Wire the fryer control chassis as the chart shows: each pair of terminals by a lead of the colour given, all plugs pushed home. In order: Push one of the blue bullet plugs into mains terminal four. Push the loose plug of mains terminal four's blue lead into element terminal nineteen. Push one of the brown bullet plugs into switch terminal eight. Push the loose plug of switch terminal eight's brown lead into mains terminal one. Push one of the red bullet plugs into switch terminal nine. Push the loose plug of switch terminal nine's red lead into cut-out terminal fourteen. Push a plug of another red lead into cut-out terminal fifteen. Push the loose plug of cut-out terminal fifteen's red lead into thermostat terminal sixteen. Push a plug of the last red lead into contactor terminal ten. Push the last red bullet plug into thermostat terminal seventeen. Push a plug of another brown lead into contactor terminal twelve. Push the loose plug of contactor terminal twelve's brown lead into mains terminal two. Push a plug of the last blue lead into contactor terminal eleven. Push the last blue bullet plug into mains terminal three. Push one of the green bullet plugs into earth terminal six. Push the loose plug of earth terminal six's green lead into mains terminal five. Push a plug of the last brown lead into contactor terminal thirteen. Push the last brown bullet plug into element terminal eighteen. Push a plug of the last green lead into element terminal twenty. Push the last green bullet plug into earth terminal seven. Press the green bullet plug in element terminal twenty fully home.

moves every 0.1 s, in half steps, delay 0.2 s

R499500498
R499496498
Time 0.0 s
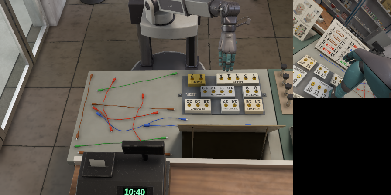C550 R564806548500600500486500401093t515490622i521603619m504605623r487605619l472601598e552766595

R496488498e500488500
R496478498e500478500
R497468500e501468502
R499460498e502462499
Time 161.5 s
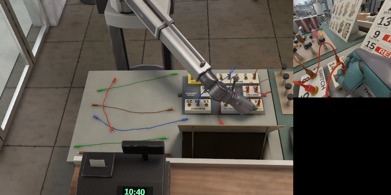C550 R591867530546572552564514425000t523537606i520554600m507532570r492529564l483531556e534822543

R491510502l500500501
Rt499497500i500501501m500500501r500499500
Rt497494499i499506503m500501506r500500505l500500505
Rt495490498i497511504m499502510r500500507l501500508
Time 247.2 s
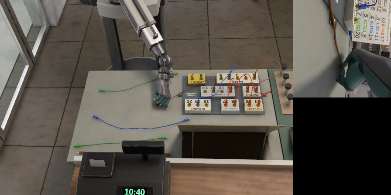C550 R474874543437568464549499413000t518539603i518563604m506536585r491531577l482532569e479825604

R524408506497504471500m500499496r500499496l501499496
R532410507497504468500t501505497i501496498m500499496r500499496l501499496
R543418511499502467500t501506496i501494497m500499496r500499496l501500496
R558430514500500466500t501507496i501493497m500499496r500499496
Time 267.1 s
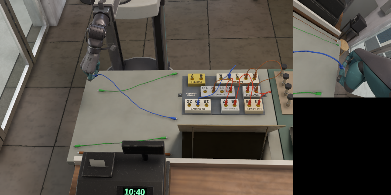C550 R403820553497599514455511412000t518540603i519561604m507531572r492528566l483530557e417769596

R484428472471490477500
R481428474469490479500
R480428475468490483500
R481428477467490486500
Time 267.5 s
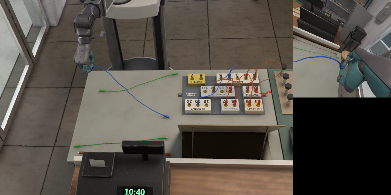C550 R402804546515599495463500407000t518540603i519561604m507532570r492528565l483531557e407759600

R488428479467488486500
R503432479467486486500
R531440477470482486500
R560454479476478486500
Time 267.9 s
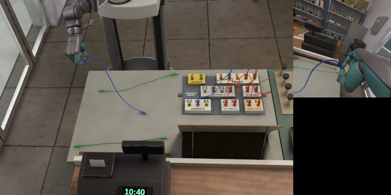C550 R399789541526593476469484406000t518540603i519561604m507532570r492529564l483531557e398753604

R584474482483476486500
R597492485489474483500
R603504490492474484500
R603512493494476484500
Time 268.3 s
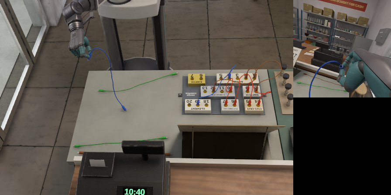C550 R411776536542583462482466407000t518540603i519561604m507532570r492529564l483531557e400752603

R604518497500476484500
R601522502503478487500
R600526508505480493500
R601530512507480496500
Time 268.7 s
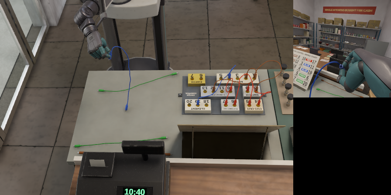C550 R434777535557575468496464407000t518540603i519561604m507532570r492529564l483531557e409756600

R601534515510480497500
R596540519512482498500
R593544522511482501500
R590544524511482501500
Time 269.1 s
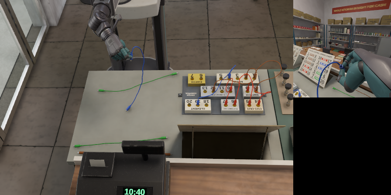C550 R457783538564574480508468406000t518540603i519561604m507532570r492529564l483531557e422760597

R585546528512482498500
R584548532512484498500
R581552535511484501500t502511493i501491495
R579552536513482503500
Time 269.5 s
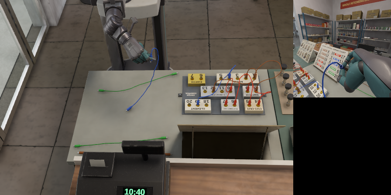C550 R477792544566575495521475405000t518540603i519561604m507532570r492529564l483531557e435766596

R576554536511484501500
R577556527511484501500
R578556513510484502500
R581558501511484504500
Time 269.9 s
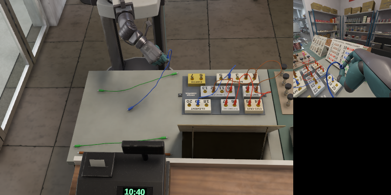C550 R496804552565576509532484407000t518540603i519561604m507532570r492529564l483531557e447773597

R583558496511484504500
R583556496510486502500
R581556498510486502500
R581556498508486504500
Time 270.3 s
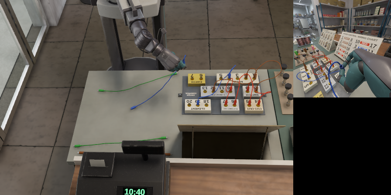C550 R512816555561576521543491410000t518540603i519561604m507532570r492529564l483531557e462782590

R583558496507486502500
R583558496507488502500
R580558496508488504500
R578558497508488504500
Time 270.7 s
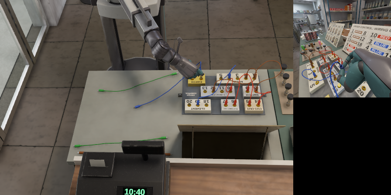C550 R533830555556575535554499416000t518540603i519561604m507532570r492529564l483531557e478792582

R576564497507490502500
R570566497505492503500
R553568498507494505500
R536564499508496504500
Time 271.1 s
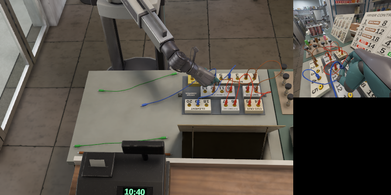C550 R551844555550574544561505421000t518540603i519561604m507532570r492529564l483531557e495803575

R517552499505498503500t501510494i502490495
R506536498503498503500t501509494i502491495
Rt500506497i501494497r500500498
R499504498t500504498i500496498
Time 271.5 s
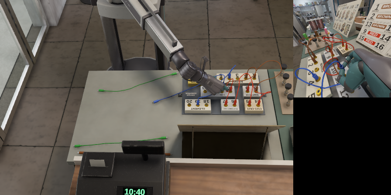C550 R560857555547573550564511424000t518540603i519561604m507532570r492529564l483531557e504814570

hold
hold
R493504498513500494500t500505497i501495497
R489512496525500490500i501494497
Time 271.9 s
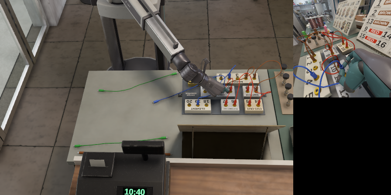C550 R560860555545574550564512424000t518539604i518561604m507532570r492528564l483531557e505815570

R492514496518500493500t501507496i502493496l500500501
R494512499t501509495i502491495
R497510500t501506497i501494497
R499510498l501500500
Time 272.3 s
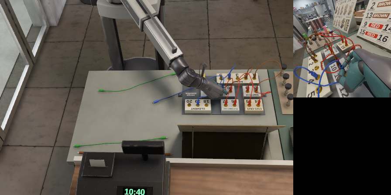C550 R559862555548565558565518426000t518539603i519561604m507532570r492528564l483531556e503819566

R499510498t500508495i501493496
Rt500509495i501491496
Rt500511494i502490495
Rt500512493i502489495
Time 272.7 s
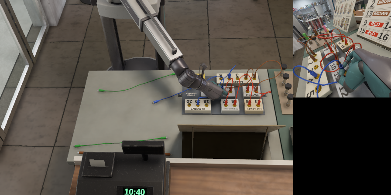C550 R559863555549565558565518426000t519539603i519561603m507532570r492528564l483531556e503821566

Rt500514492i502488494
R499510498i502488493
R497514500
R497514500
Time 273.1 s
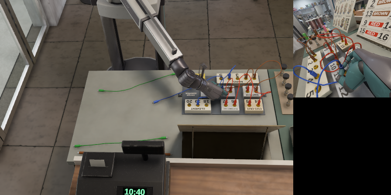C550 R559863555549565558565518426000t519539603i519560603m507532570r492528564l483531556e503821566

hold
hold
hold
R498508501t500512492i502490495m500500502r500501500l500500502
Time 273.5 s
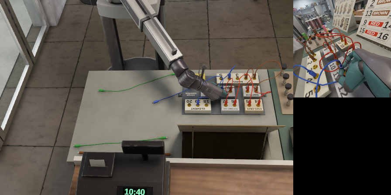C550 R559864555549565558565518426000t519539603i519560602m507532570r492528564l483531556e503822565

R498506501t499504497i500496499m500501508r500500503l500500505
R501502502497498505500t498495500i499503502m500502509r499501507l500501512
R503500503492498509500t498491501i499506503m500502512r499500508l500501508
R500500503494498508500t498491502i499506503m499503510r499501504
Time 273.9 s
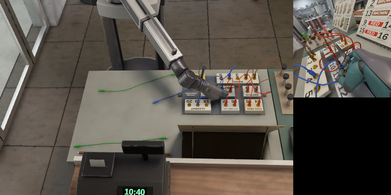C550 R559864555549565558565518426000t520539603i520560602m507533572r492529565l483531558e503822566

Rt499493501i499504501r500501503l500501502
Ri499501500m500502504r500501503l500501502
Rt500499500r500501503l500501502
Rt500501500m500500501r500501503l500501502
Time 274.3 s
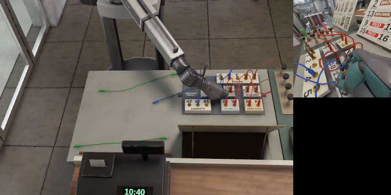C550 R559864555544570556565518426007t518529604i518566605m506536585r492530573l482531565e504819567

Rl500500504
R502496499t500503499i501496499
R504490499t500505500i501495499
R504490499i501495499
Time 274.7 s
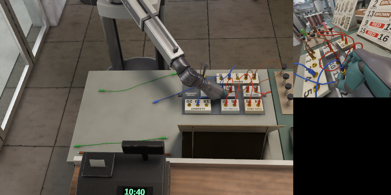C550 R559864555544570556565518426007t518529604i518566605m506536587r492531577l482532568e504819567

Ri501495499
Rt500502500i501496499
Rt500502499i500496499
Rt500504497i500495497m500500499
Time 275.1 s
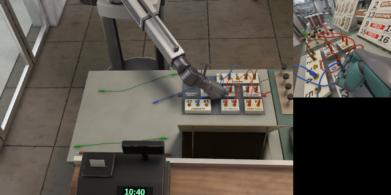C550 R560863555544570556565518426000t518533604i519560604m506536587r492531578l482532570e505818567

Rt502514492i503486491m500499496r500499496l501500497
Rt503523485i505479483m500498496l502499496
Rt504524483i506478481m500498496r500499496
Rm500498496r500499496l502499496
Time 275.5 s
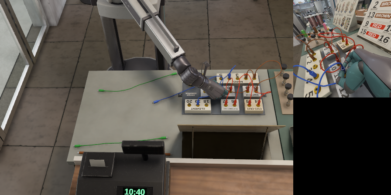C550 R560863555544570556565518426000t518535603i519557603m506536585r492531577l482532570e505818567

Rt504524484m500498496r500499496l501499496
R497502500m500499496r500499496l501499496
R497514500t504524483i506478481m500499496r500499496l501500496
R497524500m500499496r500499496l501500497
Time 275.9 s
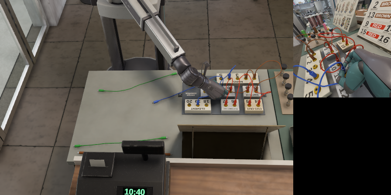C550 R560863555544570556565518426000t518537603i519557603m506533580r492530573l483531564e505818567

R497530500m500499496r500499496l501500497
R497532503m500499496r500499496l500500498
hold
R496522501m500500497r500500497l500501499
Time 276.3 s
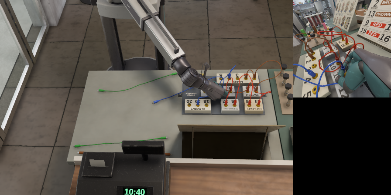C550 R560865555545570556565518426000t520537603i519556602m507532575r492528568l484530559e506820566

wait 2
R496512501m500501498r499501498
R494504499
R494502499
hold
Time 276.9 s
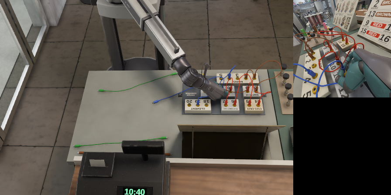C550 R560865555544570555565517426000t520537603i519557602m507532571r492528565l483531557e506820566

hold
R496506501t502524484r500500498
R494508499t501517489i504484488m500500503r500500502l500500502
Rt499503497i501498498m500501510r500501506l500501508
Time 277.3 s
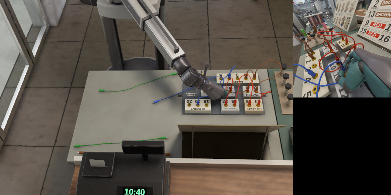C550 R560865555545570556565518426000t519537603i519557603m507533570r492529565l483531557e506820567

R494506499t498494502i499509502m500501512r500501506l500501509
R496506498t497491500i498510502m500503512r499502510l499501510
Rt497490501i498509502m499503508r499502507l500501507
Rt499493500i499504501r500501503
Ri500500501m500501502r500501502l500501502
